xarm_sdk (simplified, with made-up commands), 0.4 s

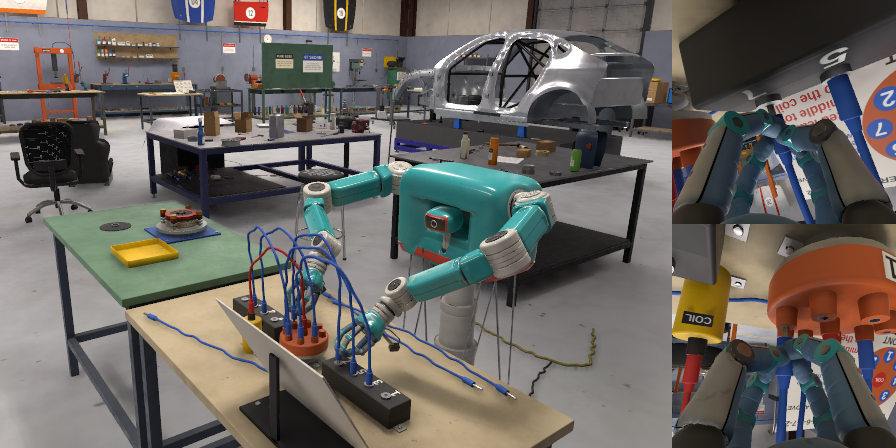R 619 -59 121, 65 25 -71, 18 87 46, 5, tips 0 -2 118, 7 0 121, 0 17 122, -15 0 122. L 620 160 89, 80 -10 -60, -12 94 -32, 4, tips 0 -2 117, 7 0 117, 0 -19 122, -12 0 121. Base. Camera 1433 1184 803, -58 -76 -28, -80 60 2
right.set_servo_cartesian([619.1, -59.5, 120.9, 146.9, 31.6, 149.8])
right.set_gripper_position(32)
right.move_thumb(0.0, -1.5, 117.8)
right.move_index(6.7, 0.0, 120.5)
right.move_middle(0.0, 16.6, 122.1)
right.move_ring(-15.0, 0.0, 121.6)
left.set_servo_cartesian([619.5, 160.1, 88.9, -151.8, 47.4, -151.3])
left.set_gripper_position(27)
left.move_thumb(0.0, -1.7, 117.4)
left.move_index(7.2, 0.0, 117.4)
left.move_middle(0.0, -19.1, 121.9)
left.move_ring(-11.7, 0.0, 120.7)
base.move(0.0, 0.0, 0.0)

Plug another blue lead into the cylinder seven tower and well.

right.set_servo_cartesian([621.2, -60.0, 97.9, 147.5, 31.2, 150.0])
right.set_gripper_position(0)
right.move_thumb(0.0, 14.4, 103.9)
right.move_index(-24.2, 0.0, 91.6)
right.move_middle(3.0, -19.4, 91.1)
right.move_ring(17.9, 3.0, 95.7)
left.set_servo_cartesian([620.3, 159.4, 65.3, -152.4, 46.6, -151.8])
left.set_gripper_position(0)
left.move_thumb(0.0, -17.2, 103.2)
left.move_index(-17.2, -1.0, 96.7)
left.move_middle(9.0, 18.9, 88.9)
left.move_ring(5.2, -13.0, 108.6)
